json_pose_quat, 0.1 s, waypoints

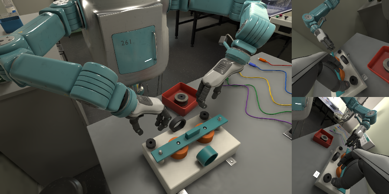R 523 -129 149, 0 0 -100, 3 100 0, 40, tips 15 20 124, 21 74 125, 4 75 125. L 509 90 149, 0 0 -100, -14 99 0, 41, tips 16 -19 124, 21 -75 126, 4 -75 125. Base. Camera 796 -241 523, -70 28 -66, 42 91 -6
{"right": {"position": [0.523, -0.129, 0.149], "rotation": [0.000, -0.013, -1.000, 0.000], "gripper": 0.040, "thumb": [0.015, 0.020, 0.124], "index": [0.021, 0.074, 0.125], "middle": [0.004, 0.075, 0.125]}, "left": {"position": [0.509, 0.090, 0.149], "rotation": [0.001, -0.073, 0.997, -0.002], "gripper": 0.041, "thumb": [0.016, -0.019, 0.124], "index": [0.021, -0.075, 0.126], "middle": [0.004, -0.075, 0.125]}, "base": [0.000, 0.000, 0.000]}

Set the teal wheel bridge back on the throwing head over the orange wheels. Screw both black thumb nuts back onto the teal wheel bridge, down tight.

{"right": {"position": [0.523, -0.128, 0.148], "rotation": [-0.001, 0.000, -1.000, 0.002], "thumb": [0.015, 0.019, 0.124]}, "left": {"middle": [0.004, -0.074, 0.125]}}
